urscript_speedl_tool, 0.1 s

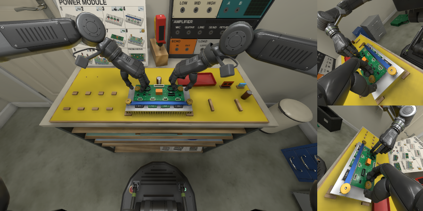R 94 333 301, 0 100 0, -98 0 21, 29, tips 15 25 124, 23 69 125, 6 69 125, -10 40 66, -22 39 59. L -92 335 302, 1 100 0, -98 1 21, 29, tips 16 -25 125, 24 -68 125, 6 -68 125, -10 -40 65, -21 -39 59. Base. Head 0 45. Camera 410, 0 84 54, 100 0 0

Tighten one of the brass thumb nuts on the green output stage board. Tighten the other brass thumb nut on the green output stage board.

speedl(in_tool([0.000, -0.001, -0.003, 0.00, 0.00, 0.00]), a=5) # right
rq_move(178) # right
set_thumb([0.000, 0.000, 0.000]) # right
set_index([0.000, -0.011, 0.000]) # right
set_middle([0.000, 0.000, 0.000]) # right
set_ring([0.000, 0.000, 0.000]) # right
set_little([0.000, 0.000, 0.000]) # right
speedl(in_tool([0.000, 0.000, 0.000, 0.00, 0.00, 0.00]), a=5) # left
rq_move(178) # left
set_thumb([-0.004, -0.011, -0.005]) # left
set_index([0.000, 0.000, 0.000]) # left
set_middle([0.000, 0.000, 0.000]) # left
set_ring([0.000, 0.000, 0.000]) # left
set_little([0.000, 0.000, 0.000]) # left
set_base([0.000, 0.000, 0.00])
set_head([0.00, 0.00])
